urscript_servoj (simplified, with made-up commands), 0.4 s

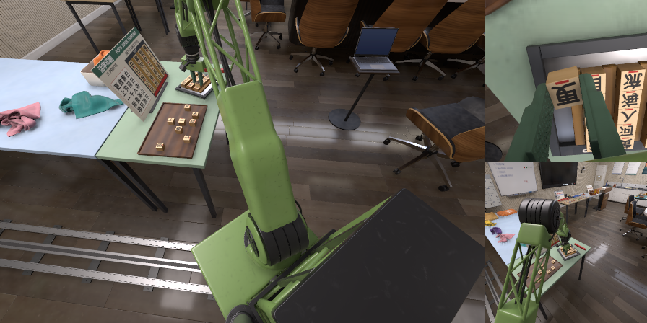R joints 12 43 94 0 43 39, 893 -180 71, 0 0 -100, 79 62 0, 27. Torso joints 539. Base. Camera -1 153 669, 47 -33 -82, -57 -82 0
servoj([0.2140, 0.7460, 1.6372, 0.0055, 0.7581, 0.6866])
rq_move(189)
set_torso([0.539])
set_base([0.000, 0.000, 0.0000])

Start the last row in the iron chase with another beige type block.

servoj([0.3001, 0.8192, 1.4752, 0.0026, 0.8406, 0.6923])
rq_move(203)
